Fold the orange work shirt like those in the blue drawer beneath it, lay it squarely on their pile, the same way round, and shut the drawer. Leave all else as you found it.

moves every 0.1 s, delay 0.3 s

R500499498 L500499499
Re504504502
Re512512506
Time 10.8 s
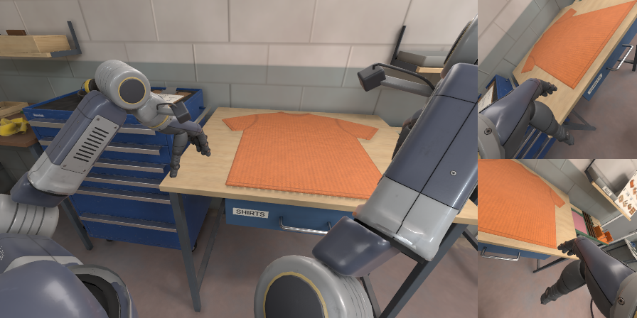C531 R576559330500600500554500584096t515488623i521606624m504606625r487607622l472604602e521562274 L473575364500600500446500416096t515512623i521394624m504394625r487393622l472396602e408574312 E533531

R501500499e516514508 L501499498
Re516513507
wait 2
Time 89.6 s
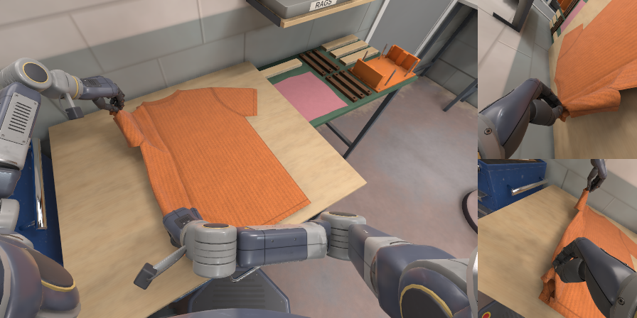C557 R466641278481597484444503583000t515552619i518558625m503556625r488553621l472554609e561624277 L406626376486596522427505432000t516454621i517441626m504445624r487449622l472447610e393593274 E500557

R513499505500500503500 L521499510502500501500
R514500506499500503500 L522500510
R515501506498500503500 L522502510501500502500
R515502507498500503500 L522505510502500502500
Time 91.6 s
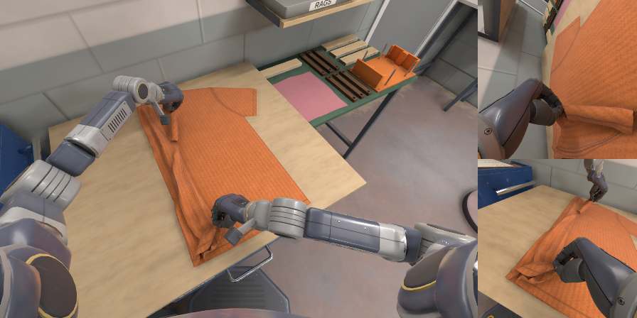C557 R489651290463590476445500583000t515552619i518558625m503556625r488553621l472554609e600613266 L442645396473591531427501432000t516454621i517441626m504445624r487449622l472447610e410597291 E500557

hold
R499499500
hold
hold
hold
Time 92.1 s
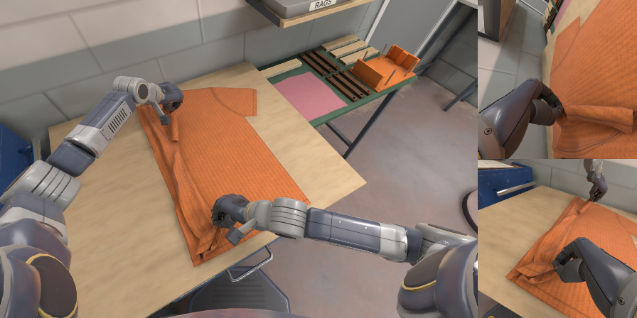C557 R489650290463590476445500583000t515552619i518558625m503556625r488553621l472554609e600613266 L442645396473591531427502432000t516454621i517441626m504445624r487449622l472447610e410597291 E500557

hold
R498495498500500499500 L499490498500500499500
R495490496501500498500 L497480497499500499500
R494487495501499498500 L495476496499500498500
R494488495501500498500 L494476495499500498500e491489501
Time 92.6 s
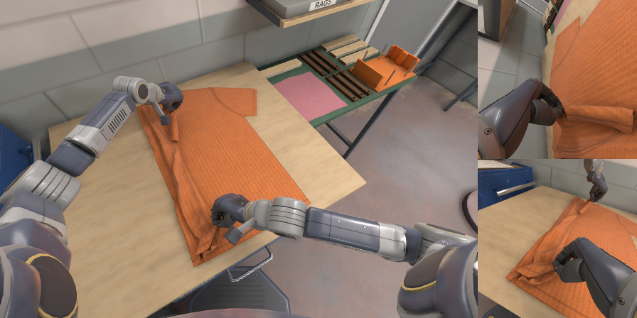C557 R489650290464590476445500583000t515552619i518558625m503556625r488553621l472554609e600613266 L442645396473591531427502432000t516454621i517441626m504445624r487449622l472447610e410597291 E500557

R493488495501500498500 L492475495499500498500
R491487495501500498500 L490475494499500498500
R491488494502500497500 L489478493498501498500
R490489493502499497500 L487480492498501498500
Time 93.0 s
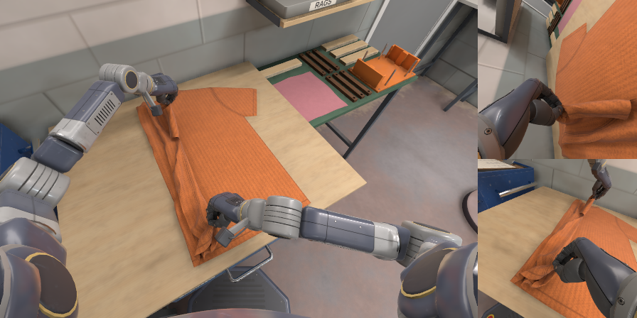C557 R486645289466591477445501583000t515552619i518558625m503556625r488553621l472554609e595616268 L439635394476592529427503431000t516454621i517441626m504445624r487449622l472447610e406594290 E500557

R489490493501499497500 L484482490499500498500
R487492493501500497500 L481483489499500498500
R486493492502500497500 L478485487498500498500
R485492491503500498500 L475486485498500498500
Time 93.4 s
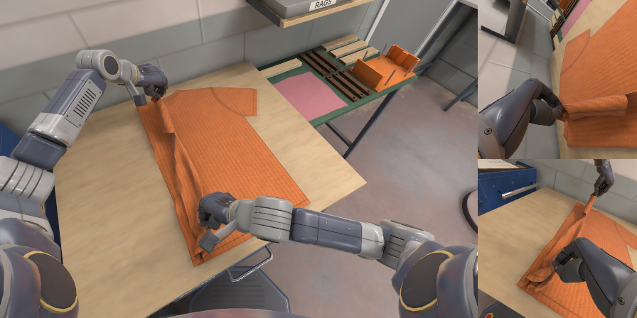C557 R482640286471593479444501583000t515552619i518558625m503556625r488553621l472554609e587620270 L434626391479594527427503432000t516454621i517441626m504445624r487449622l472447610e402591289 E500557

R484493490502500498500 L472488484499500498500e487495487
R484494489502500497500 L471490483499500498500
R483495489502500497500 L471493483498500498500
R482497489502500498500 L472496483498500498500
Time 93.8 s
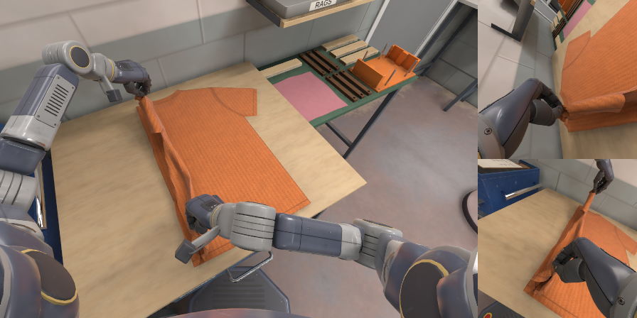C557 R476637283475595481444501583000t515552619i518558625m503556625r488553621l472554609e575624272 L424620386482595525427504432000t516454621i517441626m504445624r487449622l472447610e398590284 E500557

R483499490502500498500 L472501484498500498500
R484500490502500497500 L472505483499500498500
R483501490502500497500 L472508483499500498500
R483503489502500497500e475492513 L472510484498500498500
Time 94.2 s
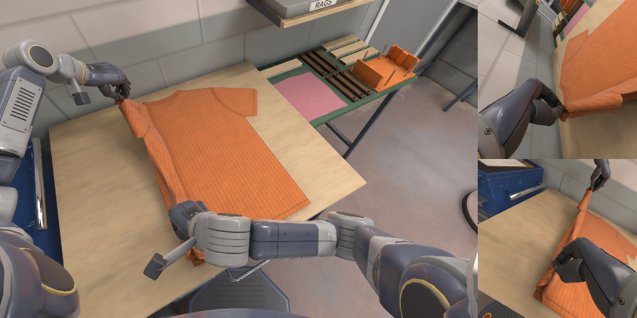C557 R468635279479596484444502583000t515552619i518558625m503556625r488553621l472554609e563624277 L410618378485596523427505432000t516454621i517441626m504445624r487449622l472447610e393589278 E500557

R484505490501500497500e478492511 L474511485498501498500
R485506491501500497500 L476513485499500498500
R487507491502500498500 L479514486499500498500e497502492
R488507492502500498500 L481514488499500498500
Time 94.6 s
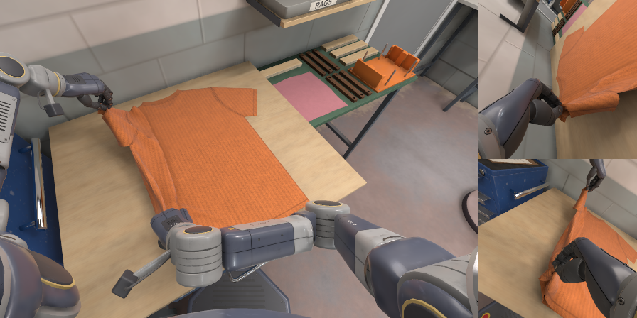C557 R460637275484598486444503583000t515552619i518558625m503556625r488553621l472554609e552621282 L398622372489597521427506432000t516454621i517441626m504445624r487449622l472447610e391591272 E500557

R489508492501500498500 L482514489499500499500
R490509493501500498500 L483517490499500499500
R491510494502500498500 L485519491499500499500
R492511494502500498500 L487520491499500499500
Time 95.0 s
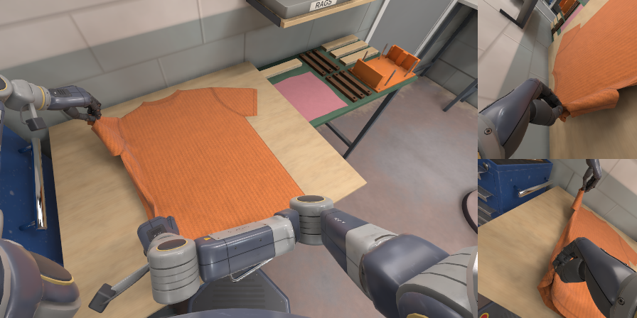C557 R454640272488599488444503583000t515553619i518558625m503556625r488553621l472554609e543619284 L388628366492598520427508432000t516454621i517441626m504445624r487449622l472447610e390593268 E500557

R493511494501500498500 L489519492499500499500
R494511495501500498500 L490519493
R495510496502500498500 L492518494500500499500
R496509496 L493516495
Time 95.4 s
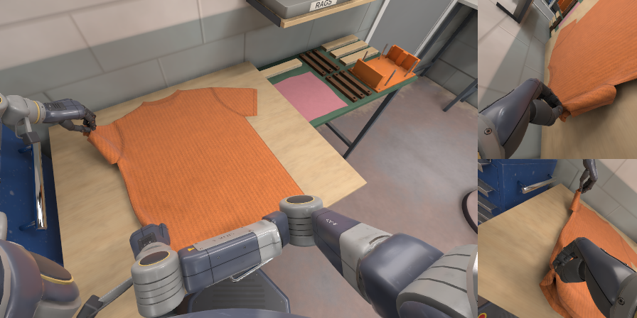C557 R450645270492599491445503583000t515553619i518558625m503556625r488553621l472554609e538618283 L381637362494598518427508432000t516454621i517441626m504445624r487449622l472447610e391595267 E500557

R498505497 L496509496
L500502498499500500500
hold
hold
